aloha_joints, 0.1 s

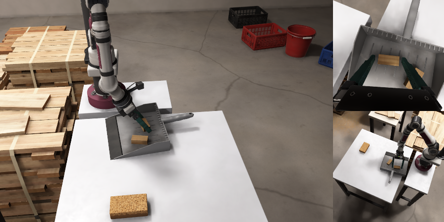R joints 81 38 137 -99 -36 -160, 155 -223 23, 47 15 -87, 30 -95 0, 80. Camera 140 -1194 801, 8 80 -60, 99 -10 0
[1.420, 0.656, 2.392, -1.724, -0.631, -2.798, 1.00]

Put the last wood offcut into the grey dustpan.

[1.419, 0.645, 2.395, -1.735, -0.633, -2.783, 1.00]
